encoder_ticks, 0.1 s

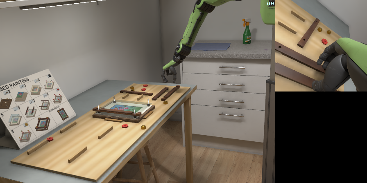R joints -65 68 71 -19 132, 68 -687 96, -6 1 -100, 29 -96 -3, 38, tips 15 20 125, 24 74 126, 6 73 125, -10 40 66. Torso joints 887. Base. Camera 1429 679 648, -60 -74 -30, -76 64 -7
1312,2817,2858,1832,3548,38,15,20,125,24,74,126,6,73,125,-10,40,66,887,0,0,2048

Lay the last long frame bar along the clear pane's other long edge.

1362,2773,2817,1855,3478,38,15,21,125,24,74,126,6,73,125,-10,40,66,887,0,0,2048
